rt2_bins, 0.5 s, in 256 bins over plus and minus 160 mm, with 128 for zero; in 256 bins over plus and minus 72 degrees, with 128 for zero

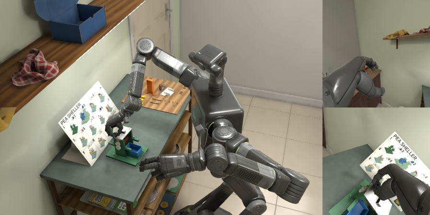R 463 -174 166, 1 0 -100, 97 -23 1, 12, tips 6 34 123, 23 54 123, 8 68 127, -10 43 56, -22 42 51. L 335 421 508, 61 -45 -66, -80 -35 -50, 61, tips 15 -8 124, 24 -85 125, 6 -85 125, -10 -40 66, -21 -39 59. Base. Camera 405 1268 1382, -11 -80 -59, -99 16 -3

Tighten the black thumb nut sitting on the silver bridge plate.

0 128 128 128 128 128 127 255 130 134 125 127 126 127 127 124 125 128 128 128 128 128 128 128 128 128 128 128 128 91 128 128 128 128 128 128 128 128 128 128 128 128 128 128 128 128 128 128
